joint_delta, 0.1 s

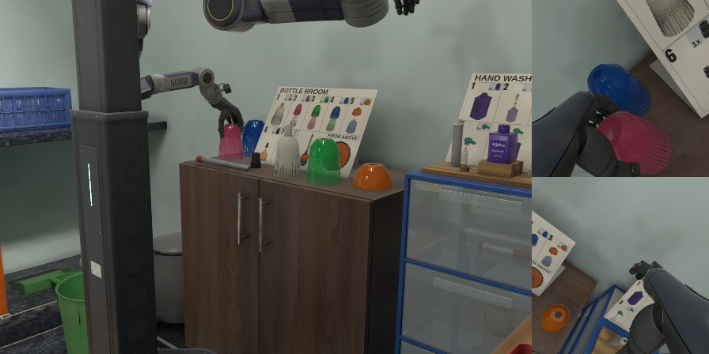R joints 72 94 -47 94 83 -98 20, 465 -367 467, 0 0 -100, 100 0 0, 96, tips 16 -36 106, 21 130 107, 4 130 108, -13 130 105, -30 124 84. L joints 63 45 -72 81 38 -59 8, 568 331 95, 1 0 -100, -100 2 -1, 69, tips 15 -6 124, 21 -90 125, 4 -90 125, -12 -86 122, -27 -87 109. Torso joints 649. Base. Camera -756 -1115 344, 71 68 -21, 69 -72 0

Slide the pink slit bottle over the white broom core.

Rt499500500i500500500m500500500r500500500l500501499 L500500500500500500500485t501490501i500506501m500504499r500500500l500500500 B500500500
